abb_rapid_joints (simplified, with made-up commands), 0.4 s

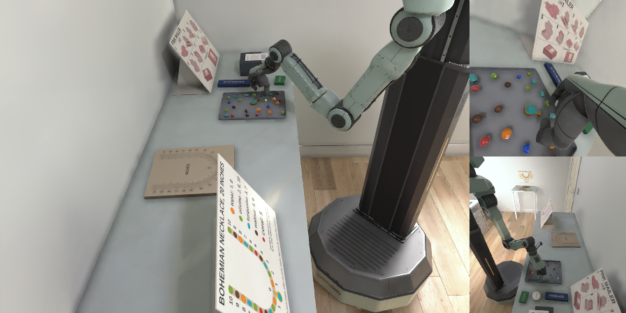R joints 79 19 110 -11 -94 14, 171 -571 50, 0 0 -100, -12 -99 0, 19, tips 22 30 129, 23 84 130, 8 53 90, -14 48 80. Torso joints 572. Base. Camera 1071 451 859, -44 -62 -65, -77 63 -8
MoveAbsJ [79.1,18.8,110.5,-10.5,-93.6,13.6], v10, fine, tool0;
g_MoveTo 19.4;
Set_thumb [22.3,29.6,129.1];
Set_index [22.7,83.6,130.4];
Set_middle [7.5,52.6,89.6];
Set_ring [-13.5,48.4,80.0];
Set_torso [571.8];
Set_base [0.0,0.0,0.0];

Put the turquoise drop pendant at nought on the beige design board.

MoveAbsJ [77.0,16.9,105.8,-8.8,-86.5,12.4], v150, fine, tool0;
g_MoveTo 19.6;
Set_thumb [22.6,28.7,128.9];
Set_index [22.6,83.7,130.4];
Set_middle [8.0,52.6,89.7];
Set_ring [-13.5,48.0,79.9];
Set_base [0.3,0.0,0.0];
